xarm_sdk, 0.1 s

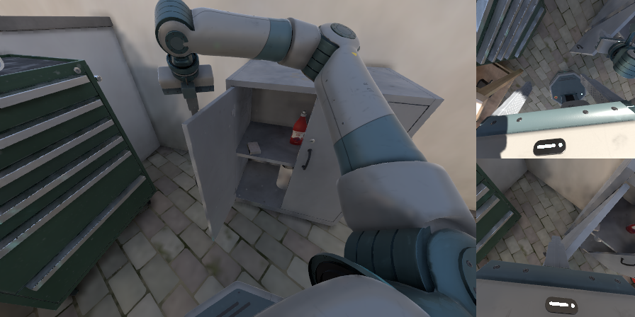R 643 -149 369, 46 -12 -88, -26 -97 0, 0. L 521 116 661, 0 0 -100, 0 -100 0, 128. Camera 129 -40 613, 66 -35 -66, -47 -88 0
right.set_servo_cartesian([642.6, -149.2, 369.3, -179.8, -28.4, -14.9])
right.set_gripper_position(0)
left.set_servo_cartesian([521.4, 116.4, 660.6, -180.0, 0.1, 0.0])
left.set_gripper_position(850)

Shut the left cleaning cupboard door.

right.set_servo_cartesian([602.5, -182.9, 369.3, -180.0, -28.1, -14.9])
right.set_gripper_position(3)
left.set_servo_cartesian([521.3, 116.2, 660.7, -179.9, 0.1, 0.1])
